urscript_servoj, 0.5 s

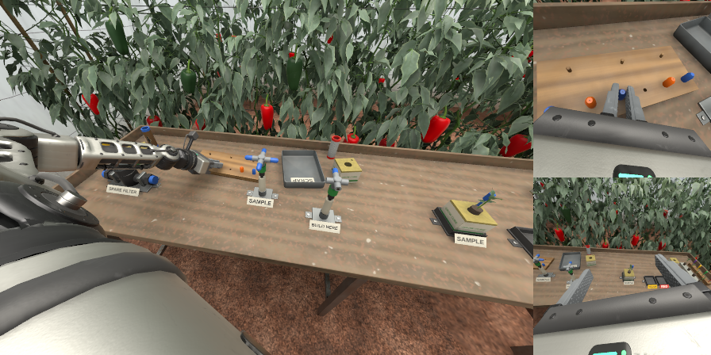R joints 37 75 43 143 -82 94 19, 295 -289 491, 93 24 -29, 33 -88 35, 110. L joints 15 85 -50 88 -40 6 -59, 471 504 36, 78 -11 -62, -15 -99 -1, 13. Torso joints 462. Base. Head 32 44. Camera 109 44 490, 61 39 -69, 54 -84 0
servoj([0.6376, 1.3052, 0.7564, 2.4901, -1.4394, 1.6418, 0.3250]) # right
rq_move(0) # right
servoj([0.2568, 1.4857, -0.8655, 1.5402, -0.6976, 0.0976, -1.0213]) # left
rq_move(224) # left
set_torso([0.462])
set_base([0.000, 0.000, 0.0000])
set_head([0.5651, 0.7646])

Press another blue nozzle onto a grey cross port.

servoj([0.3199, 1.6168, -0.8565, 1.6710, -1.1696, 0.1572, -0.3367]) # left
rq_move(254) # left
set_base([0.000, 0.000, 0.0001])
